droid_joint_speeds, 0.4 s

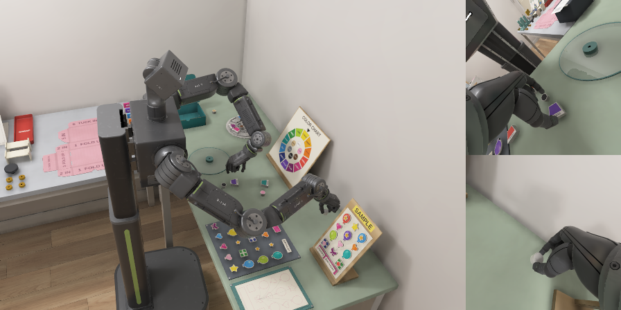R joints 53 33 -45 73 38 -66 27, 669 -247 64, -1 0 -100, 100 0 -1, 9, tips 13 23 104, 13 52 105, 5 38 53, -8 36 47, -19 35 43. L joints 99 17 -123 94 132 -77 -125, 377 63 65, -1 1 -100, 100 -8 -1, 34, tips 13 -7 104, 13 -71 105, 6 -36 62, -8 -34 55, -18 -33 50. Torso joints 725. Base. Camera -49 -1219 1265, 24 74 -64, 96 -27 5

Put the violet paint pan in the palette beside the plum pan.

[0.00, 0.00, 0.00, 0.00, 0.00, 0.00, 0.00, 1.00, 0.000, 0.000, 0.000, 0.000, 0.000, 0.000, 0.000, 0.000, 0.000, 0.000, 0.000, 0.000, 0.000, 0.000, 0.000, -0.08, -0.10, -0.04, -0.08, -0.05, 0.02, -0.06, 0.58, 0.000, 0.000, 0.000, 0.000, 0.000, 0.000, 0.000, 0.000, 0.000, 0.000, 0.000, 0.000, 0.000, 0.000, 0.000, 0.000, 0.000, 0.000, 0.000]
